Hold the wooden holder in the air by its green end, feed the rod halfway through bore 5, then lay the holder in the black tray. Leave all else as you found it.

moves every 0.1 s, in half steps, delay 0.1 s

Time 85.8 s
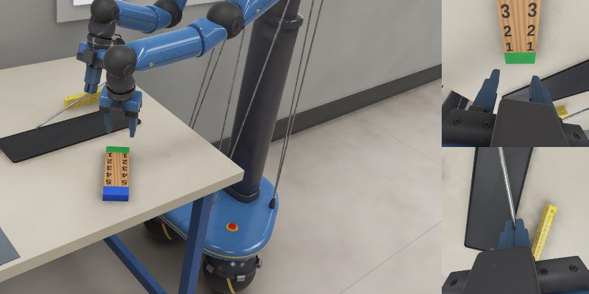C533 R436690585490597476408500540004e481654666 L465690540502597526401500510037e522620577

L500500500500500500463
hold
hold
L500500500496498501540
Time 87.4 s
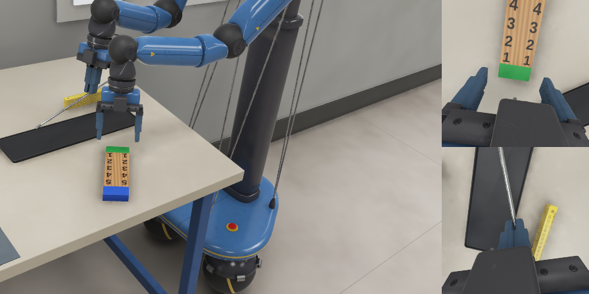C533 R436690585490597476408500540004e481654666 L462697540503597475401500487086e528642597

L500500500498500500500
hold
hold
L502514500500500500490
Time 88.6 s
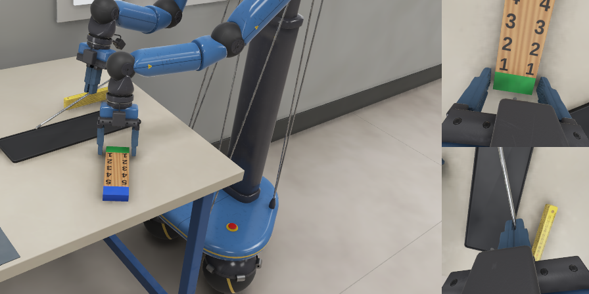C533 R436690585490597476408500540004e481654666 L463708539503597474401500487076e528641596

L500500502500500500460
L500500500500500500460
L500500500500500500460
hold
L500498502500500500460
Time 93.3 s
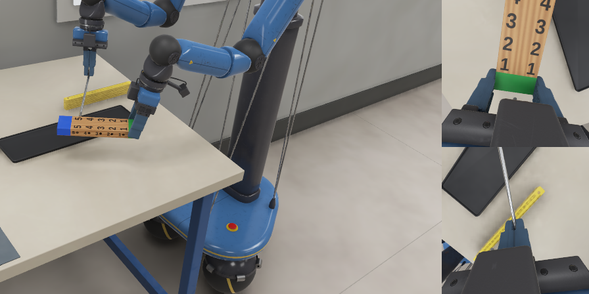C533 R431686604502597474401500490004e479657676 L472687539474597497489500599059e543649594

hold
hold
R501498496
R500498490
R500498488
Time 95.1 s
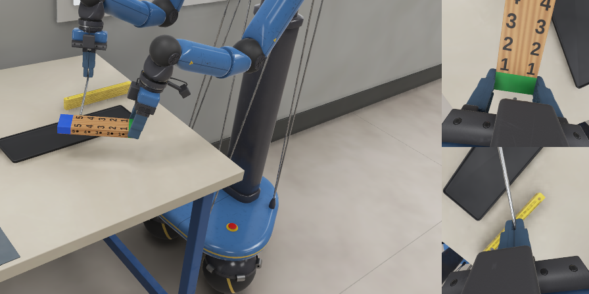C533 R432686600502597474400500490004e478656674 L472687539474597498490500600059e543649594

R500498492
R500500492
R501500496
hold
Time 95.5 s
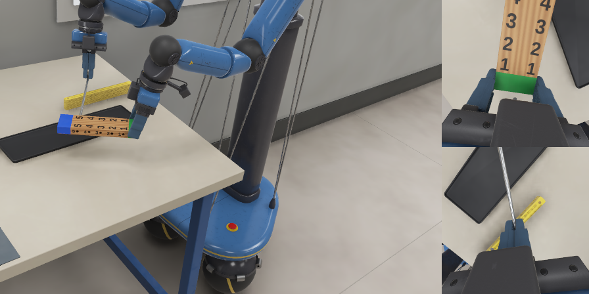C533 R432686598502597474400500490004e477656673 L472687539474597498490500600059e543649594

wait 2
R502498489
R504498477
R504498469
R503500465
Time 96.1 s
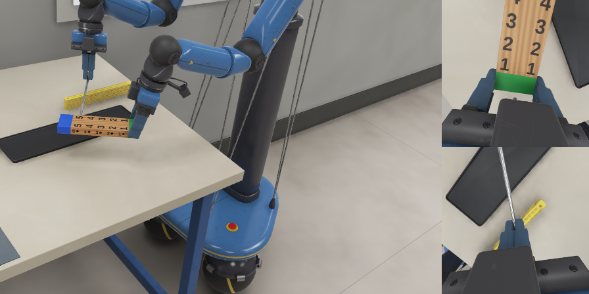C533 R432686595502597474400500490004e477654670 L472687539474597498490500600059e543649594

R505500462
R505498460
R506498456
R505498452500498500500
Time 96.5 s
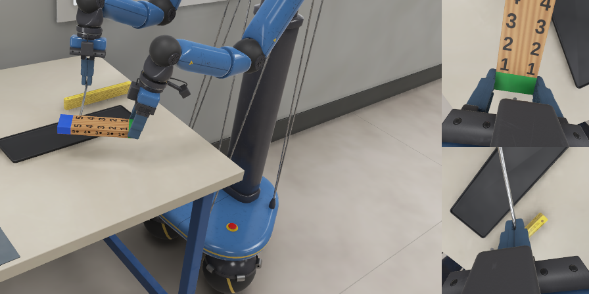C533 R433686586502597475400500490004e475650664 L472687539474597498490500600059e543649594

R506498444
R506498438
R508498435
R508498435
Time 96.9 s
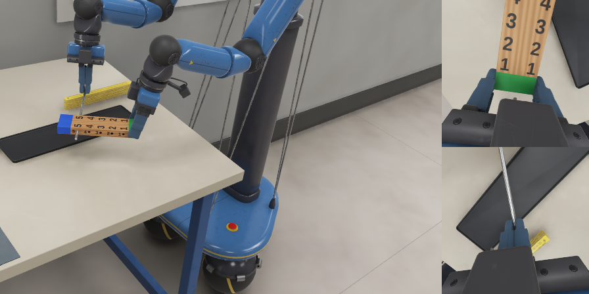C533 R434686573503597475401500489004e473643654 L472687539474597498490500600059e543649594

R506498438
R506498438
R506498438
R506498438
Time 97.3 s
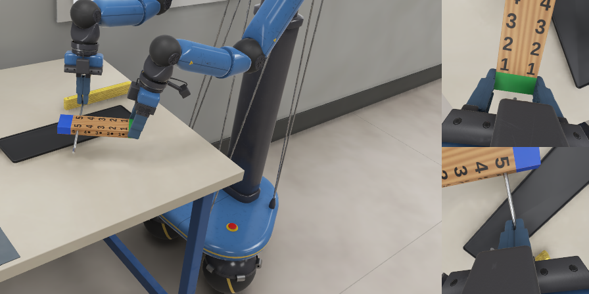C533 R436686559503597475401500489004e471632643 L472687539474597498490500600059e543649594

R505496450
R504496467
R503498485
hold
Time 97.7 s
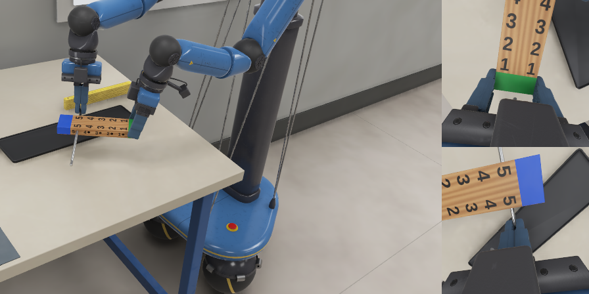C533 R437686549503597475401500489004e470622636 L472687538474597498490500600059e543649594

hold
hold
R500498500500500500526
hold
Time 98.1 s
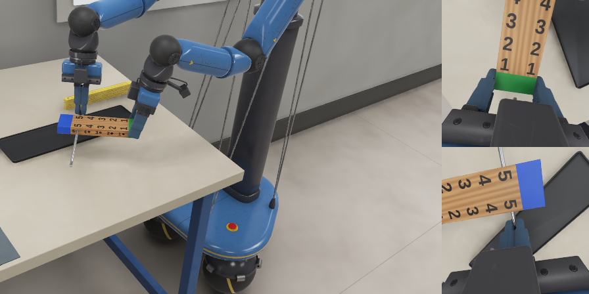C533 R437686549503597475401500489004e470622636 L472687539474597498490500600059e543649594

L500498500500500500500
hold
hold
hold
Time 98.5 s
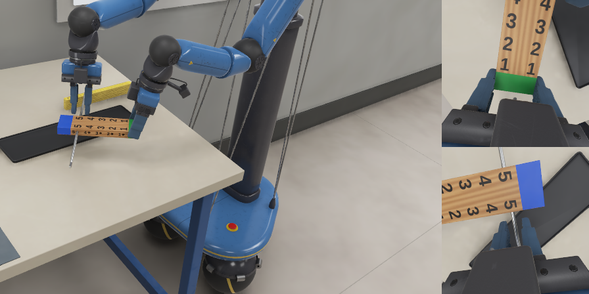C533 R437686549503597475401500489030e470622635 L472687539475597498490500600059e543649594

R500498502
R500488502
R499472504
R491452518
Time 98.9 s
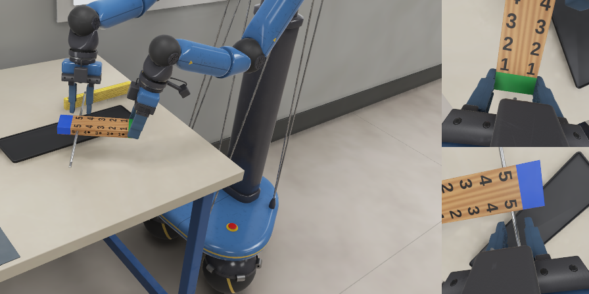C533 R437684549503597475401500489030e470623636 L472687539475597498490500600059e543649594

R480440534 L501498504
R462452556 L496498513500494502500
R447472573500500500540 L491500526500490502500
R443484576500500500540 L480504547498482500500
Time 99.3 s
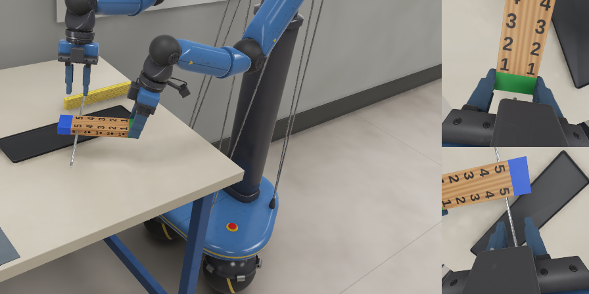C533 R430674558502597475401500490030e467631644 L471687540474597497487499599059e543650596

R448488569500500500540 L470508567498472500500
R463490550502500500540 L467510582500466502500
R479494528502500500540 L464510588500466502500
R490498514500500500540 L464510588500466502500
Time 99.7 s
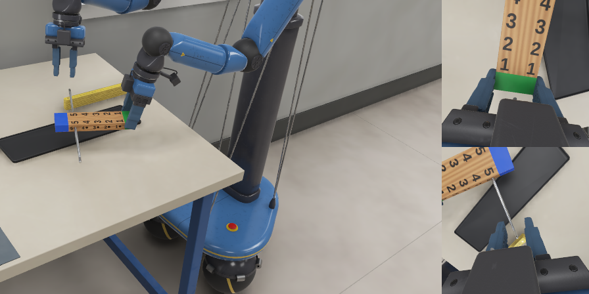C533 R420671571502597475401500490030e464634649 L465689556476597491465500594059e543654606

R499500504500500500540 L464510588502464502500
R502498500500500500540 L464512588502464502500
R500498500500500500540 L465518584500466502500
R500500500500500500531 L475538562498474502500
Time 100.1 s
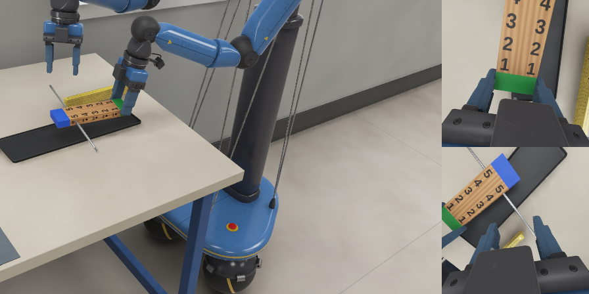C533 R420671572503597475401500490070e463635650 L456693578480597484438500579059e541655615

L486556535500486502500
R502498500 L495552515
L500538502
L502526500
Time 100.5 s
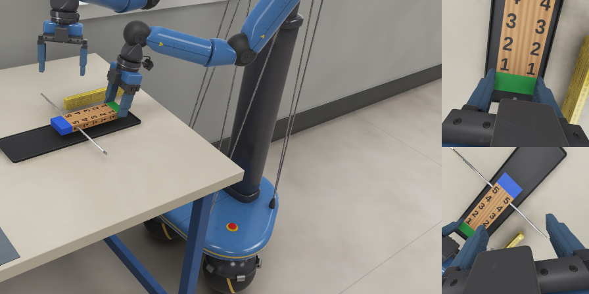C533 R420671572503597475401500490094e463635650 L454703583480597484434499575059e541656617

R500500502 L502516500498498500500
L500506500
hold
hold
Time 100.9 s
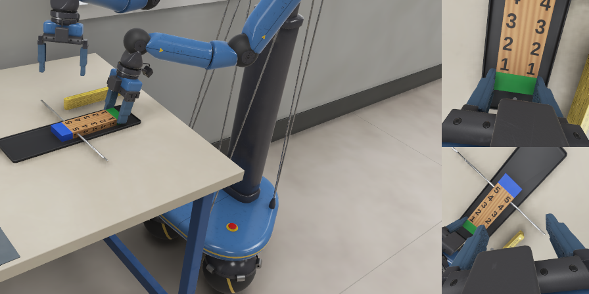C533 R420671572503597475401500490094e463635650 L454707582480596482433500574059e541656617

hold
L500500500500500498513
hold
L500500502502500500500
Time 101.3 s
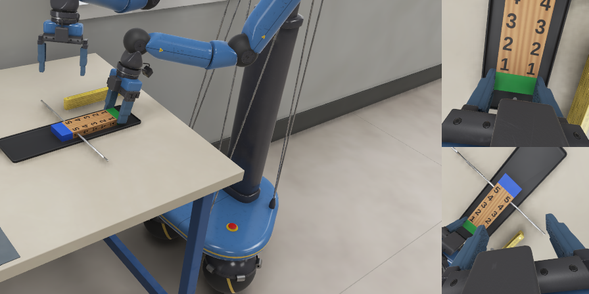C533 R420671572503597475401500490094e463635650 L454707582481596482433500574059e541656617

hold
L502500500
hold
hold
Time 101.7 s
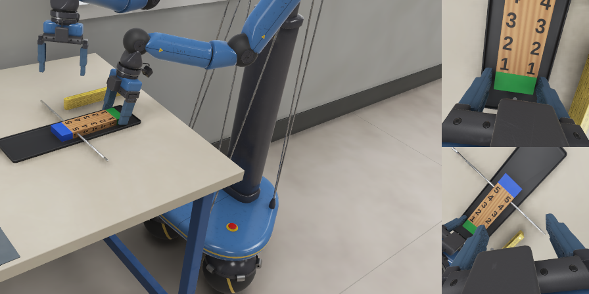C533 R420671572503597475401500490094e463635650 L454707582481597483433500574072e541656617

L500490502
L503478504
L505460503
L505446505500500500522
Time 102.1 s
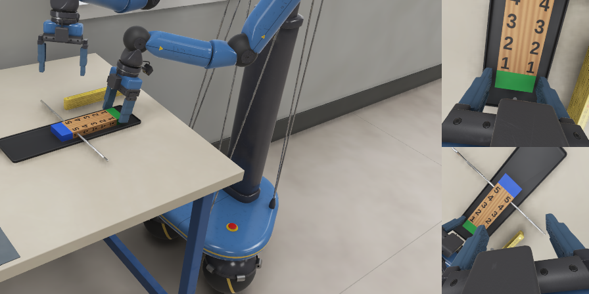C533 R420671572503597475401500490094e463635650 L454703583481597483433500574072e541656617

L505438505
L507440505
L505456505
L503474504
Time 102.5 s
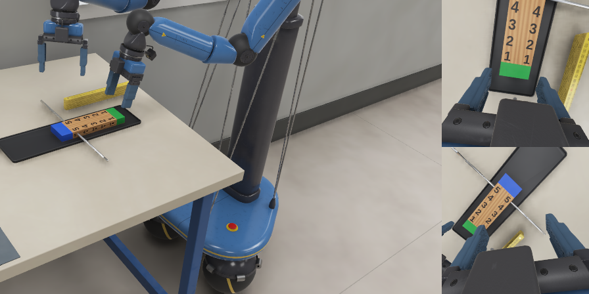C533 R420671572503597475401500490094e463635650 L456690584480597483433499574088e540655617

L500488502
L500496500
hold
hold
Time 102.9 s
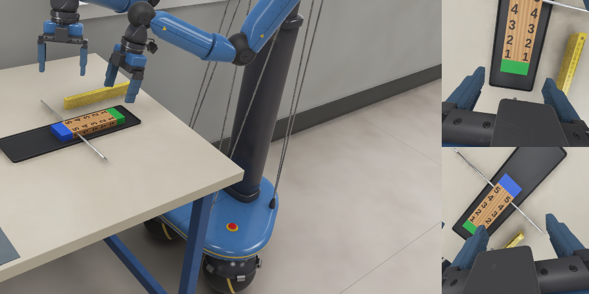C533 R420671572503597475401500490094e463635650 L456688584481597483433500574094e540655617

hold
hold
hold
hold
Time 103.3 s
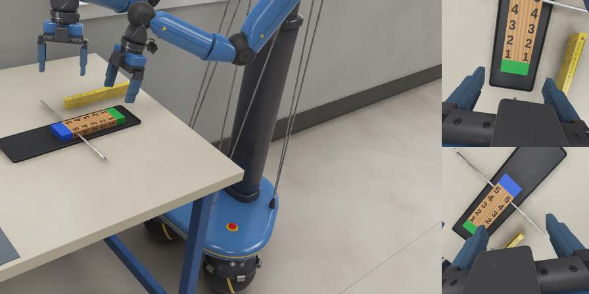C533 R420671572503597475401500490094e463635650 L456688584481597483433500574094e540655617

hold
hold
hold
hold
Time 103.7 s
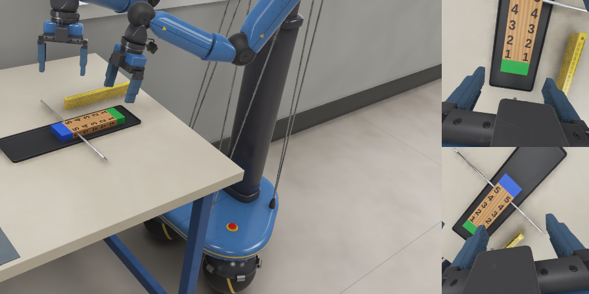C533 R420671572503597475401500490094e463635650 L456688584481597483433500574094e540655617

done
